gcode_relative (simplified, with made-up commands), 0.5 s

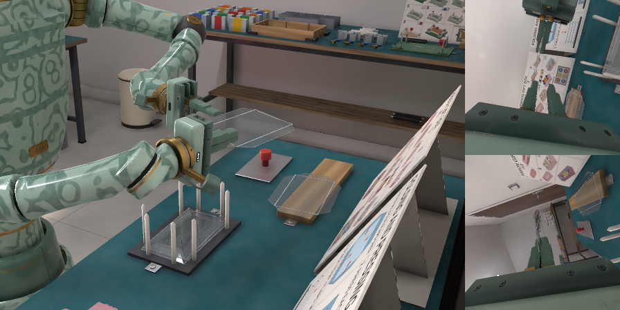R 619 -3 212, 32 95 -1, -8 1 -100, 0. L 539 91 199, 94 -33 -7, -7 1 -100, 20. Base. Camera 983 -849 583, -36 84 -41, 92 40 2

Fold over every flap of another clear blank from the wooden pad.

T1 G91 G1 X0.0 Y0.0 Z0.0 A0.0 B0.0 C0.0 S0.0
T2 G91 G1 X11.3 Y-42.8 Z12.9 A-0.4 B0.0 C0.0 S15.8
